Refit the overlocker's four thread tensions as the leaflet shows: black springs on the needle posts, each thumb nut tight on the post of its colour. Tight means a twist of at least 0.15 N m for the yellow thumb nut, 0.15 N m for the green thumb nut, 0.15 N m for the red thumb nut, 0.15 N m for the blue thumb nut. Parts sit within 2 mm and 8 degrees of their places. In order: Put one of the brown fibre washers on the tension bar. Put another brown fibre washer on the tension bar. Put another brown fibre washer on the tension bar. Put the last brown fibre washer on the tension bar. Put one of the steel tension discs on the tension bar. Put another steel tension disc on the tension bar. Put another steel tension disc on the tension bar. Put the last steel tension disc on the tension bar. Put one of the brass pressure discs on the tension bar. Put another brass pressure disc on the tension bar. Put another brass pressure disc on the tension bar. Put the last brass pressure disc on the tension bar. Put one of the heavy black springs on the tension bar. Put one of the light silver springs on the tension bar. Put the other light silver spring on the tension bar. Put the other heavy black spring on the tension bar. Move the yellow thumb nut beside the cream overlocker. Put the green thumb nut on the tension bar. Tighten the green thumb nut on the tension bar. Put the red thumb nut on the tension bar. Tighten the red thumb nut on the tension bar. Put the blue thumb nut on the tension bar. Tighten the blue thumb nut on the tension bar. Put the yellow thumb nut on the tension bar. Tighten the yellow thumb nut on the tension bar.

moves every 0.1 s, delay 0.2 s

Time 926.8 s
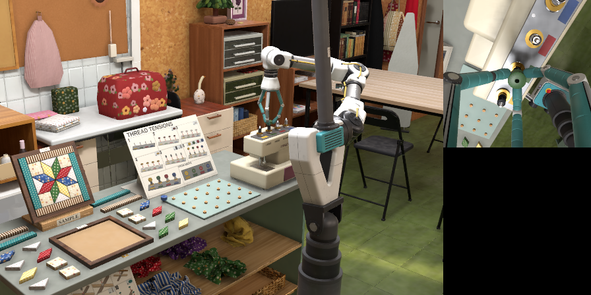C518 R556657843500600500559500419021t500483699i515508699m486508699e646604839

R500501499500568500500e503493496
R500501499500569500500
R500501499500569500500e503492496
R500501499500569500500t500512496i481490492
R500501499500569500500e503493496
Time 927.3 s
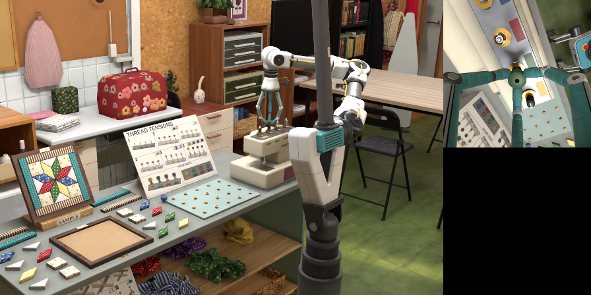C518 R556657843500600500468500405021t500483699i515508699m486508699e646600837

R500501499500570500500
R500501499500570500500e502491495
R500501499500570500500
R500500499500569500500
R500501499500569500500e501501500
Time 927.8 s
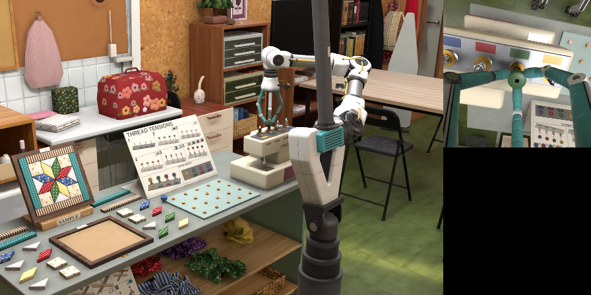C518 R556658843500600500407500464021t500483699i515508699m486508699e647597836

R500501499500569500500
R500501499500569500500
R501501499500569500500i482491493m516490493e501503501
R500501498500569500500
R500501498500570500500
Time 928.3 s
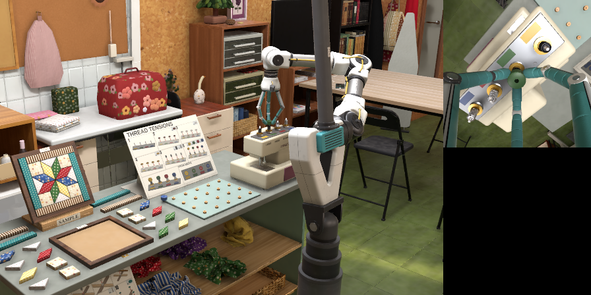C518 R556658843500600500423500564021t500482699i514508699m486508699e647595835

R500500498500570500500e501505502
R500500499500570500500
R500501499500569500500
R500501499500569500500e502505502
R500501498500569500500
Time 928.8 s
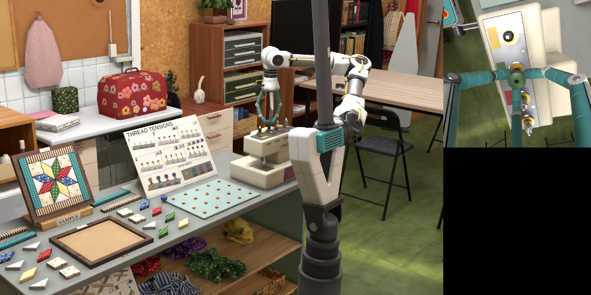C518 R556658843500600500501500600021t500483698i514509699m485508699e647596835

R500501499500569500500
R500501498500566500500e502495497
R500500498500548500500
R500500498500527500500
hold
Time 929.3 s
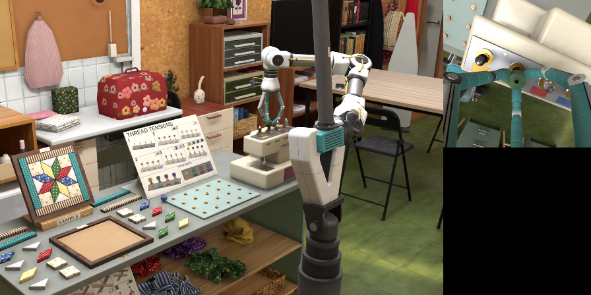C518 R556658843500600500585500553021t500483698i514509699m485508699e647594834

Rt500512497i484489494m518490494
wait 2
Rt500506498i491495497m509495497
R500501499500496500500t500500499i499500500m500499500
R500501499500476500500t500499500i501501500m499500500
R500501499500454500500t500498500m499501500
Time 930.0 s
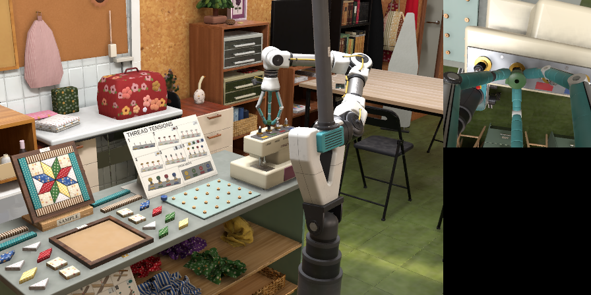C518 R556658843500600500589500545022t500483699i514509699m485508699e647594834

R500500498500437500500t500498500i502501500m499501500e501513506
R500499498500431500500t500498500i502501500m498502500
R500498498500429500500t500498500e499510505
R500498498500428500500i503501500m498502500
R500499499500428500500t500498501e500511505
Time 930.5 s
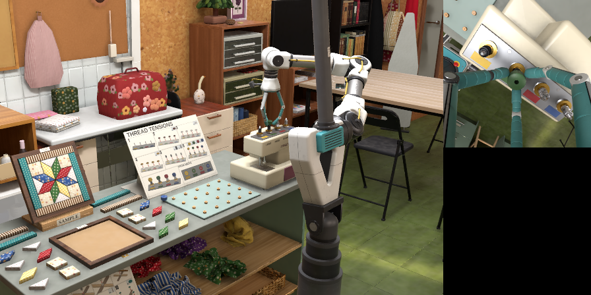C518 R556658843500600500540500592028t500479698i517511699m482510699e647598836

R500499499500428500500i503500500
R500499499500428500500e500512505
R500499498500428500500
R500499498500428500500e500510504
R500499498500428500500
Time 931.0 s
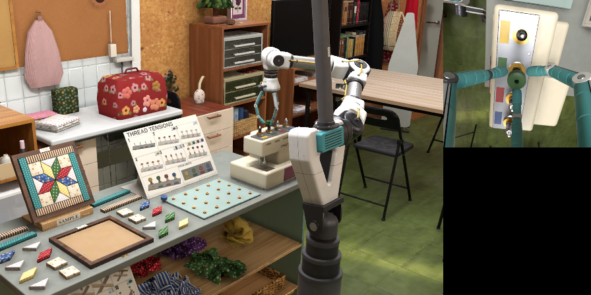C518 R556658843500600500451500587033t500477699i520511699m480511699e646601838

R500498498500428500500e500508503
R500499498500428500500
R500499498500428500500
R500499498500428500500e499508503
R500499499500428500500
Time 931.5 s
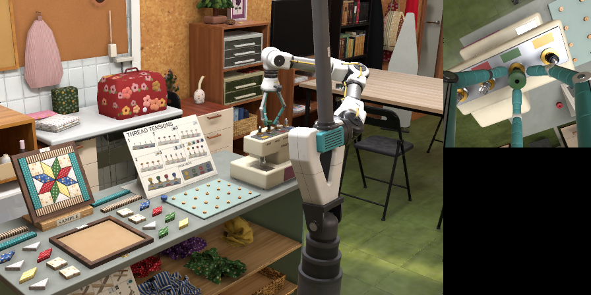C518 R556658843500600500400500493033t500477699i520511699m480511699e646605840

R500499499500428500500
R500499499500427500500e499508503
R500499499500427500500
R500498498500428500500
R500498498500428500500
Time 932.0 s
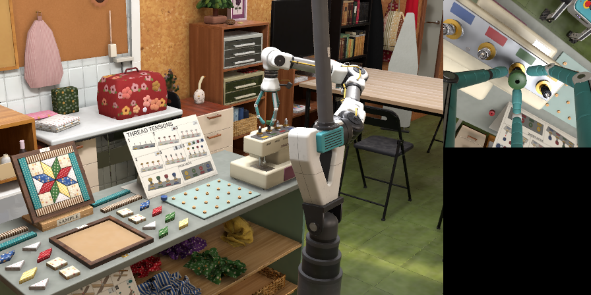C518 R556658843500600499454500411033t500477699i520511699m480511699e645608841

R500499498500428500500e499509503
R500499498500431500500
R500499498500451500500
R500499498501473500500
hold
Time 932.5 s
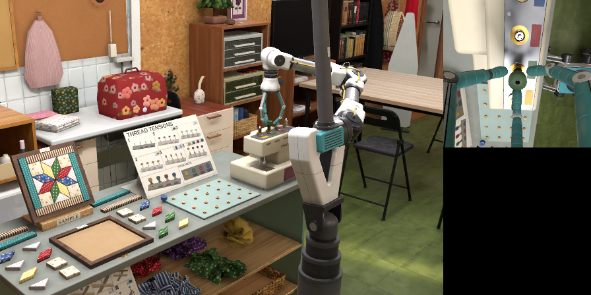C518 R556658843501600499543499409033t500477699i520511699m480511699e644611842

hold
hold
hold
R500497498t500505500i496498500m504498500
R500496498
Rt500505500m504498500
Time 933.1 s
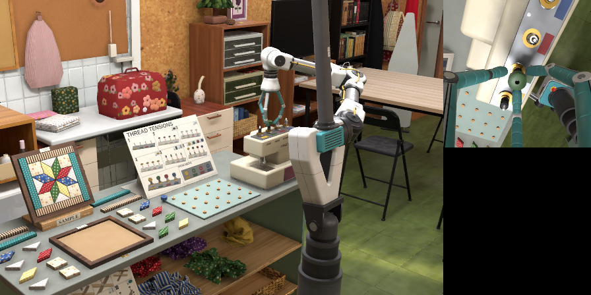C518 R556658843501600500563500422033t500477699i520511699m480511699e644611842

R500497498t500505500i496498500m504498500
R500497498500501500500t500501500m501500500
R500497498500505500500t500502499i499500500m502499499
R500498498500523500500t500507498i494496498m508495497e503496498
R500498498500545500500t500512496i487493495m515491494
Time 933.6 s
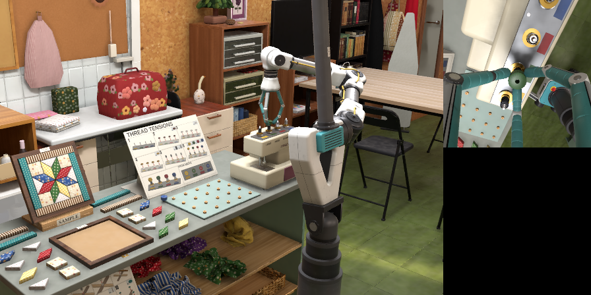C518 R556658843501600500562500422025t500482700i516509700m483509700e644611842

R500498498500562500500t500515495i483490493m518489493
R501498498500569501500i483491493e505495497
R501498498500571500500i483492494m516489494
R501498498500572500500m515489494
R500498498500572500500e503494497
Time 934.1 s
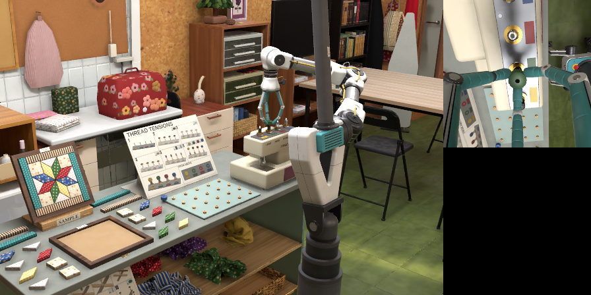C518 R556658843500600500508500400021t500484699i516508699m486509699e644609841

R500498498500572500500
R500498498501572500500
R500498498500572500500e503494497
R500498498500572500500
R500498498500572500500
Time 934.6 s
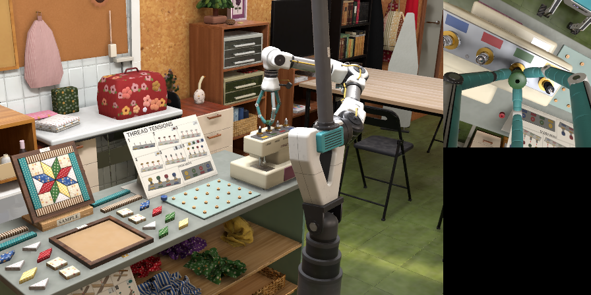C518 R556658843500600500419500441021t500484699i515508699m485509699e645606840

R499498498500572500500e502493497
R499498498500572500500
R499498499500572500500m515488494e503492496
R500498499500572500500
R500498499500572500500e503493496
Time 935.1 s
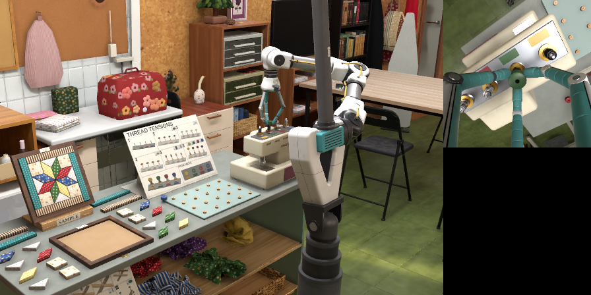C518 R556658843500600500412500547021t500484699i515508699m485509699e646602838

R500498499500572500500
R500498499500572500500e503491495
R500499499500572500500
R500498499501572500500
R500498499501572500500e502491495
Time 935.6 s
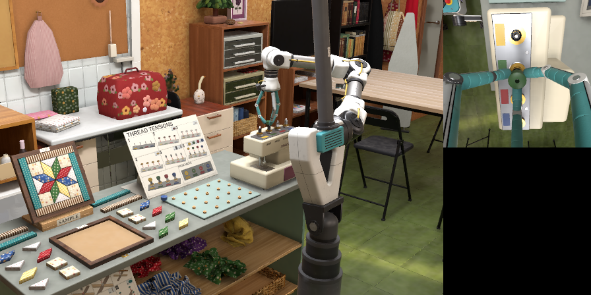C518 R556658843500600500484500599021t500484699i515508699m485508699e647599837

R500498499500572500500
R500498499500568500500
R500499499500550500500e501493496
hold
hold
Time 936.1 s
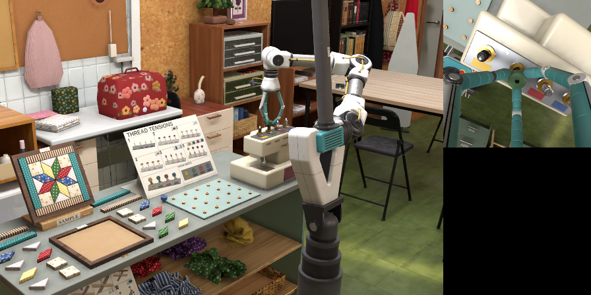C518 R556658843500600500581500559021t500483699i515508699m485508699e647595834

hold
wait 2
Rt500507498i492496497m508494497
R500498498500495500500t500501500i499500500m500500501
R500498498500476500500t500499500i501500500m499500500
R500498498500455500500t500498500i501501500m499501500
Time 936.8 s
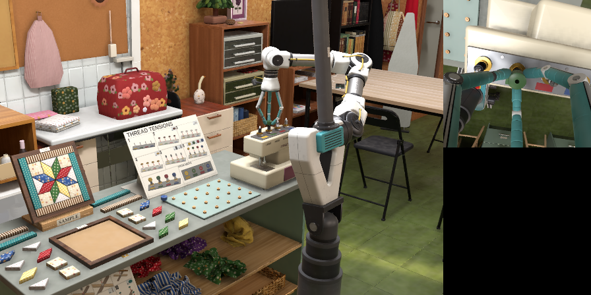C518 R556658843500600500589500546022t500483699i515509699m484508699e647594834

R501499498500438500500i502500499m499501499e500512506
R501499498500431500500t500498500i502501500m498502500
R500499499500429500500t500497500i503501500m497502500
R500499499500428500500e499512506
R500499499500428500500t500498500
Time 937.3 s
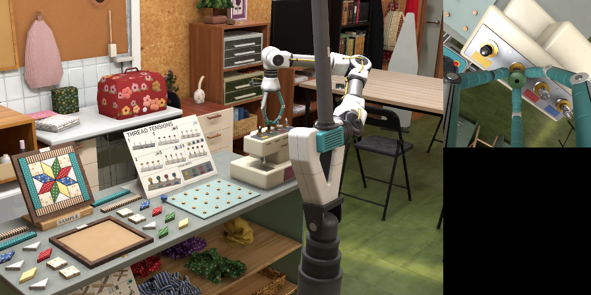C518 R557658843500600500539500592028t500480699i517510699m482510700e647598836

R500498498500428500500
R500499498500428500500t500499500i501501500e501510504
R500499498500428500500
R500499499500428500500
R500498498500428500500e500510504
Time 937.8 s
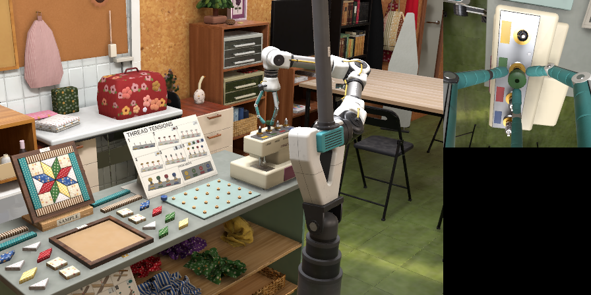C518 R556658843500600500450500587033t500477699i519511699m480511700e646601838

R500499498500428500500
R500499498500428500500
R500499498500428500500e499510504
R500499499500428500500
R500498499500428500500
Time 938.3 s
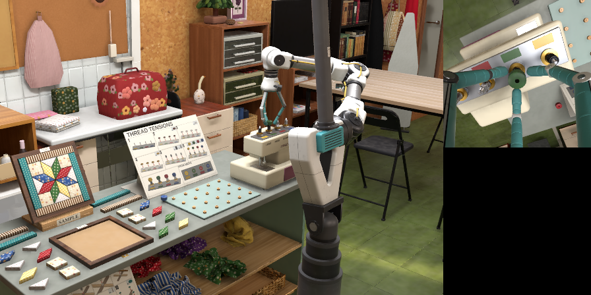C518 R556658843500600500400500502034t500477699i520512699m479511700e646604839

R500498498500428500500e499508503
R500498498500428500500
R500499498500428500500
R500499498500428500500e500509503
R500499499500428500500
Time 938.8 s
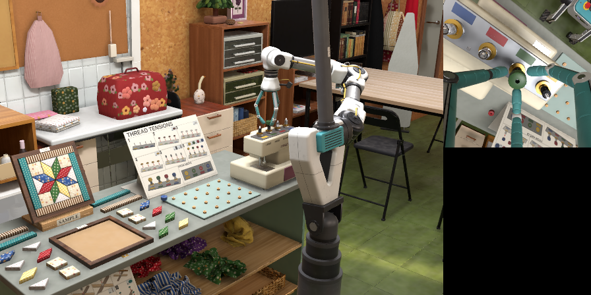C518 R556658843500600500455500411034t500477699i520512699m479511700e645608841

R500498499500428500500e499506502
R500498498500432500500
R500499498500451500500
R500499498500473501500
hold
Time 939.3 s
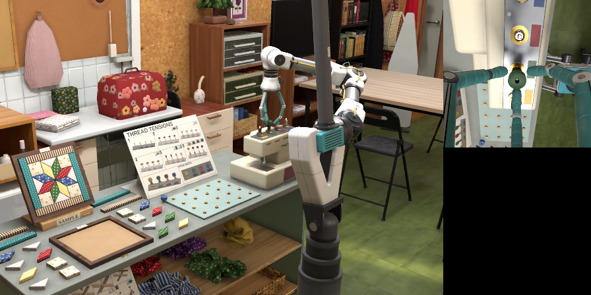C518 R556658843501600500543499410034t500477699i520512699m479511700e644610842

hold
hold
hold
Rt500505500i496498500m505498500
R500498498
Rt500505500i497498500m505498500
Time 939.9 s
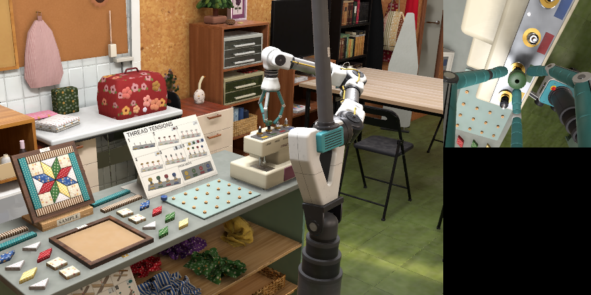C518 R556658843500600499563500422032t500478699i520512699m480511700e644611842

R499497498501501500500t500501500i497498500m505497500
Ri497498501m501499500
R500498498500505500500i501500500
R500498499500523500500t500506498i494496498m508495497
R500499499500545500500t500511497i488493495m514492495e503496498
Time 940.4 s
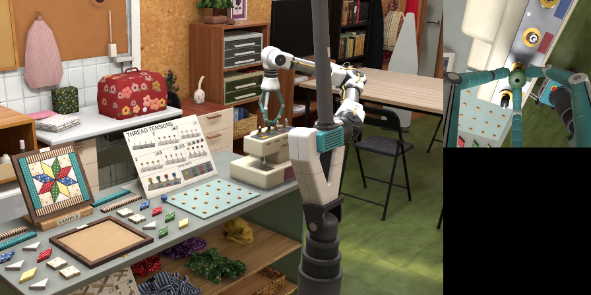C518 R556657843500600500562500421026t500481700i517510700m484509700e644611842

R500499499500562500500t500509497i489494496m512493495
R500499498500569500500t500509497i487494495m512491495
R500498498500571500500e503493497
R500498498500572499500t500510497i486495495m512490495
R500498498500572499500t500511497i484494495m514490495
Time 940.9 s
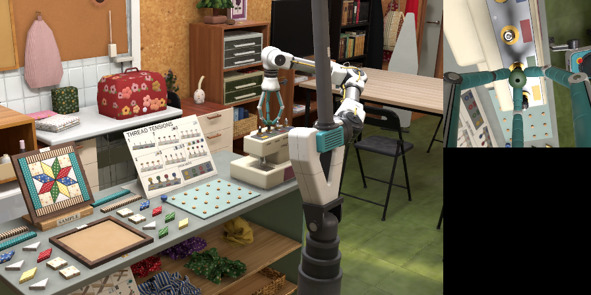C518 R556658843500600500488500401022t500483699i516508699m486509699e645609841

R500498498500572500500t500513496i483493494m516489493e503494497
R500498498500572500500i482493494m517489493
R500498498500572500500
R500498498500572500500m517488493e503494497
R500498498500572500500
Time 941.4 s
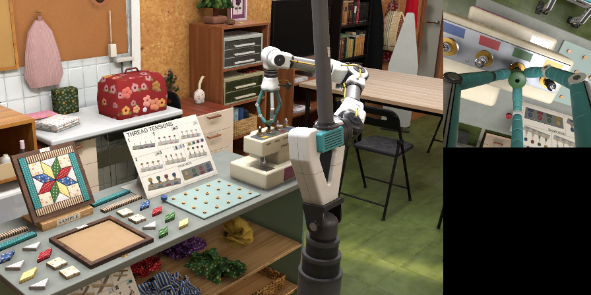C518 R556658843500600500409500458021t500483699i515508699m486509699e645606840

R500498498501572500500e504492496
R500499498500572500500
R500498498500572500500e503492496
R500498498500573500500
R499498498500573500500
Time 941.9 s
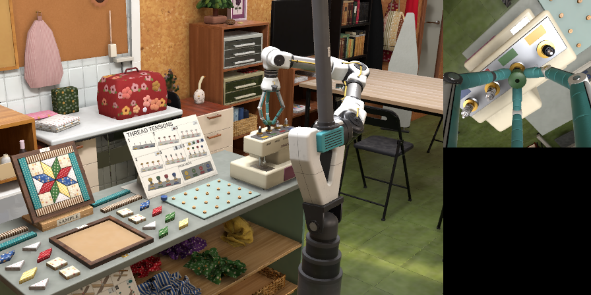C518 R556658843500600500417500556021t500483699i515509699m486508699e646602838

R499499498500572500500e503493496
R500498498500572500500
R500498498501572500500e502491495
R500498498501572500500
R500498499501572500500e502491495
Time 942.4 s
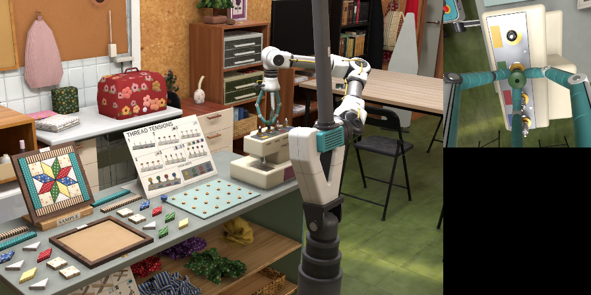C518 R556658843500600500494500600021t500483699i515509699m485508700e646599837

R500499499500572500500
R500499499500568500500e502489494
R500499499500550500500
hold
Rt500508498i488495496m512492496
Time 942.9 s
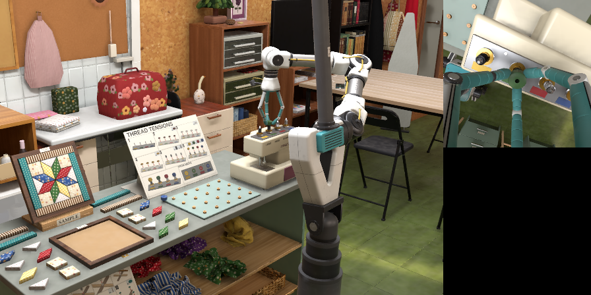C518 R556658843500600500585500553021t500483699i515509699m485508699e647594834

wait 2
Rm513492495
Rt500504499i494498498m506496498
Rt500501500i500500501m500500501
R500498498500487500500t500499500i501501500m499500500
R500498498500465500500t500498500i501501500m499501500
R500499498500445500500t500498499i502501499m499501499
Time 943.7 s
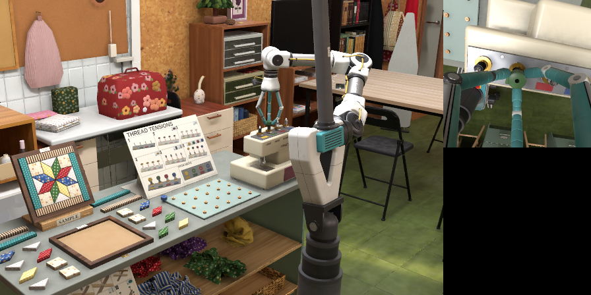C518 R556658843500600500589500546024t500482699i516509700m484509701e647593834

R500499498500433500500t500497500m498502500e501513506
R500499499500430500500i503501500m497502500
R500499499500428500500m497502500e501511505
R500499499500428500500t500498500
R500499498500428500500
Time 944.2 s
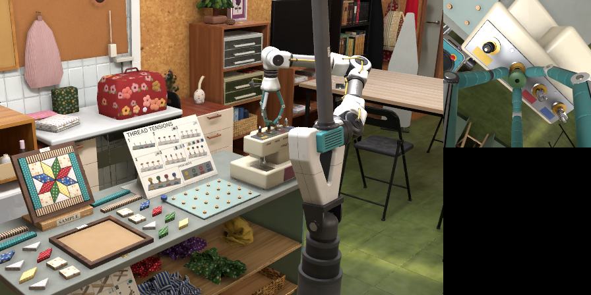C518 R556658843500600500529500596031t500478699i519511699m481511700e647598836

R500499498500428500500e499511505
R500499498500428500500
R500498498500428500500i501500500
R500498498500428500500e500510504
R500499498500428500500
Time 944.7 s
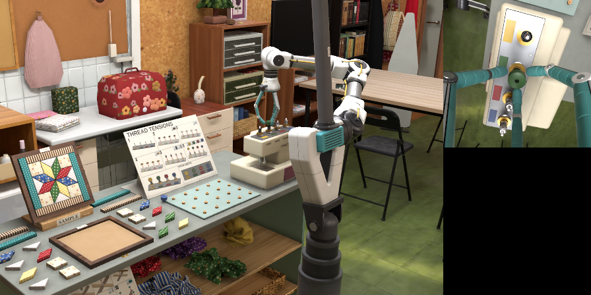C518 R556658843500600500434500575034t500477699i519511699m480512700e646602838

R500499499500428500500
R500499498500428500500e501509503
R500499499500429500500
R500498498500429500500
R500498498500428500500e499508503
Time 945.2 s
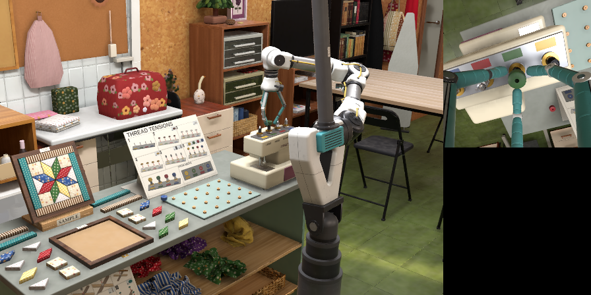C518 R556658843500600500402500483034t500477699i520511699m480512700e646605839

R500499498500428500500
R500499499500428500500
R500499498500428500500e499508503
R500498499500428500500
R500498498501440500500
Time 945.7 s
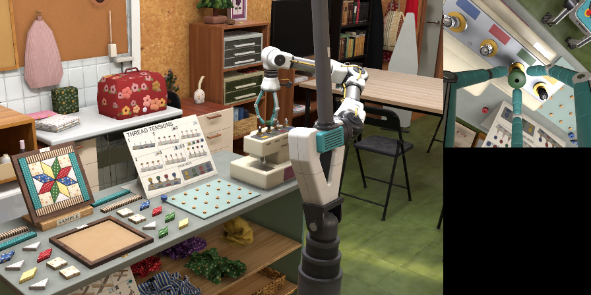C518 R556658843500600500463500407034t500477699i520511699m480512700e645609841

R500499498501462500500
hold
R500499498500495500500
hold
hold
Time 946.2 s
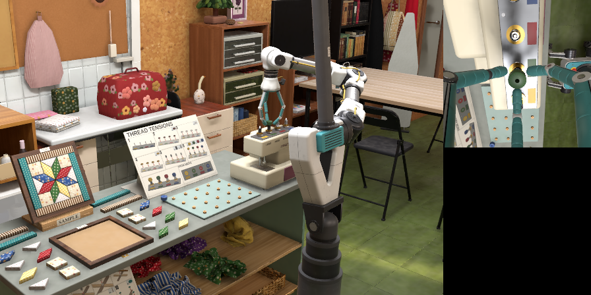C518 R556658843500600500525500403034t500477699i520511699m480512700e644610841

R500498499t500502500i498499500m503498499
Rt500504500i496498500m505497499
R500498499500501500500t500504500
Rt500504500i496498500m504498500
Rt500504500i496498500m504498500
R500499498500504500500t500504500m499500500
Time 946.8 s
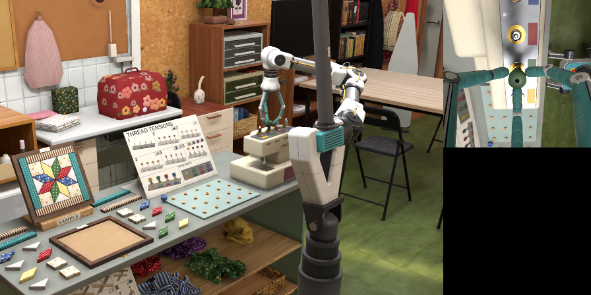C518 R556658843500600500526500403027t500480699i517510699m483510699e644610841

R500499498500523500500t500502499i497498499m503498499
R500499498500545500500t500507497i490495496m510494496e504497498
R500499498500562500500t500511496i485492494m516490494
R500498498501569500500t500509498i488494496m512492496e504491496
R500498498501571500500t500509498
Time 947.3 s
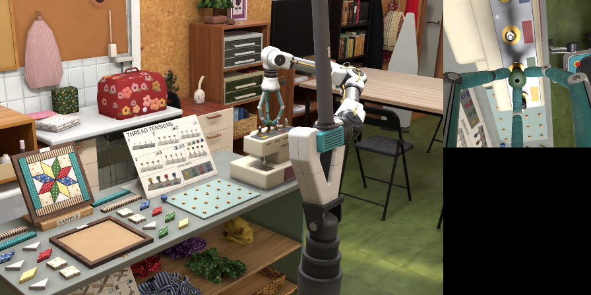C518 R556658843500600500505500400023t500482699i516508699m485509699e644610841

R500498498500572500500t500509497i487494495m512492495
R500499498500572500500t500511497i485493495m514491495e503494497
R500499499500572500500t500513496i483492494m516490494
R500498498500572500500
R500498498500572500500e503494497
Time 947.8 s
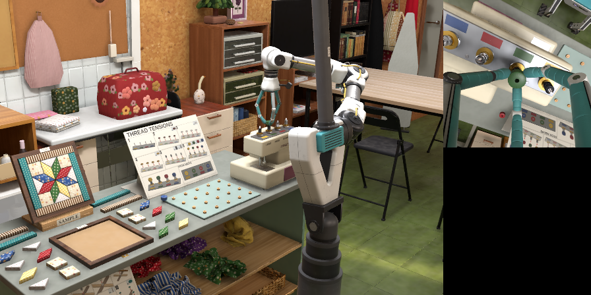C518 R556658843500600500414500450022t500483699i515508699m485509699e645605840

R500498499500572500500
R500498498500572500500
R500499498500572500500e503493496
R500499498500573500500
R500498499500572500500
